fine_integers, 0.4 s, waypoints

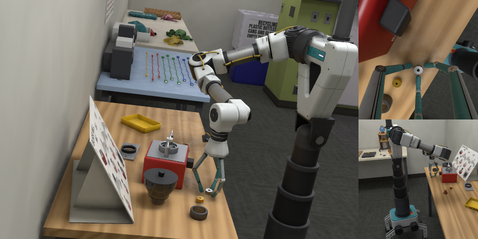R 381 45 12, 0 0 -100, -97 24 0, 38, tips 0 -25 199, 22 12 200, -22 13 200. Base. Camera 923 1397 772, -26 -91 -33, -96 23 14
38084,4524,1238,19334,-24732,-6,3760,0,-2505,19926,2177,1225,19950,-2200,1302,19961,0,0,0

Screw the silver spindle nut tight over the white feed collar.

38113,4530,1185,19333,-24749,1,3057,0,-2105,19926,1782,1048,19939,-1811,1019,19946,49,-15,1
